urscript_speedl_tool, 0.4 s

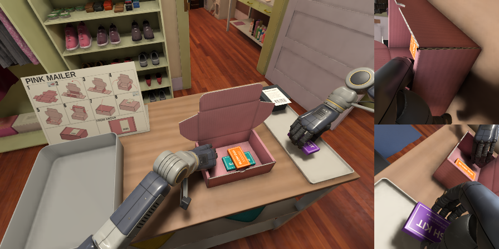R 403 516 375, 2 100 -5, -93 0 -36, 45, tips 16 16 124, 21 76 126, 4 76 125, -12 75 122, -27 73 110. L 20 558 339, -17 79 59, -98 -8 -17, 40, tips 15 -19 124, 21 -74 125, 4 -74 125, -12 -75 122, -28 -77 109. Base. Camera 584, -4 73 68, 100 5 0

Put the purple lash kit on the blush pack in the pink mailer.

speedl(in_tool([-0.003, 0.063, -0.076, -0.03, 0.00, 0.77]), a=5) # right
rq_move(174) # right
set_thumb([0.000, 0.000, 0.000]) # right
set_index([0.000, 0.000, 0.000]) # right
set_middle([0.000, 0.000, 0.000]) # right
set_ring([0.000, 0.000, 0.000]) # right
set_little([0.000, 0.000, 0.000]) # right
speedl(in_tool([0.000, 0.000, 0.000, 0.00, 0.00, 0.00]), a=5) # left
rq_move(150) # left
set_thumb([0.000, 0.000, 0.000]) # left
set_index([0.000, 0.000, 0.000]) # left
set_middle([0.000, 0.000, 0.000]) # left
set_ring([0.000, 0.000, 0.000]) # left
set_little([0.000, 0.000, 0.000]) # left
set_base([0.000, 0.000, 0.000])
